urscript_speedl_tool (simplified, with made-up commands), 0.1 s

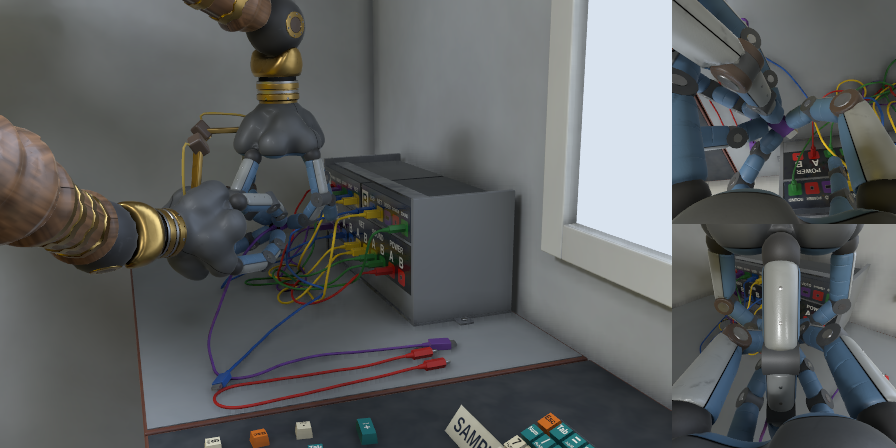R -102 235 974, 57 17 80, 50 70 -51, 12, tips 0 -16 179, 17 0 179, 0 16 179, -13 0 180. L -83 241 1003, 0 100 0, -81 0 59, 15, tips 0 17 162, 115 0 177, -2 -18 162, -115 0 177. Base. Camera 1209, -1 23 97, 100 3 0

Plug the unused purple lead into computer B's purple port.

right: speedl(in_tool([0.002, -0.005, -0.003, 0.00, 0.00, 0.00]), a=5)
right: rq_move(246)
right: set_thumb([0.000, 0.000, 0.000])
right: set_index([-0.014, 0.000, 0.000])
right: set_middle([0.000, -0.015, -0.009])
right: set_ring([0.000, 0.000, 0.000])
left: speedl(in_tool([-0.004, -0.008, -0.009, 0.00, 0.00, 0.00]), a=5)
left: rq_move(234)
left: set_thumb([0.000, 0.011, 0.011])
left: set_index([0.000, 0.000, 0.000])
left: set_middle([-0.007, -0.011, 0.000])
left: set_ring([0.000, 0.000, 0.000])
set_base([0.000, 0.000, 0.00])
